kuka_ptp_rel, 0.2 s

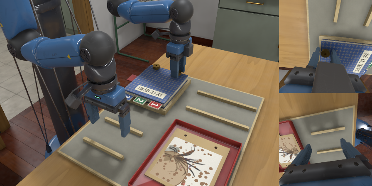R joints 5 -5 115 0 -109 -96, 399 -241 92, 1 0 -100, -100 -2 -1, 93. L joints -14 0 105 0 -105 11, 423 128 65, 0 0 -100, -6 -100 0, 37. Torso joints 743. Base. Camera 747 -600 558, -45 66 -60, 84 54 -4

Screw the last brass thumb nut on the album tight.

L: PTP_REL {A1 0.00, A2 0.07, A3 -0.16, A4 0.00, A5 -0.02, A6 24.69}
